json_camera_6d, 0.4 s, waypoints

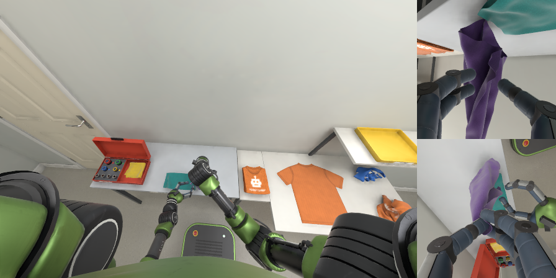R -63 181 790, -23 44 87, -32 81 -49, 0, tips 0 -5 144, 12 1 147, -12 2 147. L -125 304 905, 60 -30 74, -75 -54 39, 29, tips 0 24 145, 12 -22 147, -12 -23 146. Base. Camera 1036, 0 -59 -81
{"right": {"position": [-0.063, 0.181, 0.790], "rotation": [0.921, 0.388, 0.046, -0.316, 0.810, -0.494], "gripper": 0.000, "thumb": [0.000, -0.005, 0.144], "index": [0.012, 0.001, 0.147], "middle": [-0.012, 0.002, 0.147]}, "left": {"position": [-0.125, 0.304, 0.905], "rotation": [-0.281, 0.787, 0.549, -0.750, -0.537, 0.386], "gripper": 0.029, "thumb": [0.000, 0.024, 0.145], "index": [0.012, -0.022, 0.147], "middle": [-0.012, -0.023, 0.146]}, "base": [0.000, 0.000, 0.000]}

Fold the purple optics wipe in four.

{"right": {"position": [-0.063, 0.181, 0.790], "rotation": [0.921, 0.387, 0.046, -0.315, 0.810, -0.494], "gripper": 0.000, "thumb": [0.000, 0.015, 0.133], "index": [0.012, -0.015, 0.138], "middle": [-0.012, -0.016, 0.137]}, "left": {"position": [-0.116, 0.297, 0.912], "rotation": [-0.294, 0.800, 0.523, -0.750, -0.532, 0.392], "gripper": 0.029, "thumb": [0.000, 0.023, 0.146], "index": [0.012, -0.023, 0.146], "middle": [-0.012, -0.023, 0.146]}, "base": [0.000, 0.000, 0.000]}
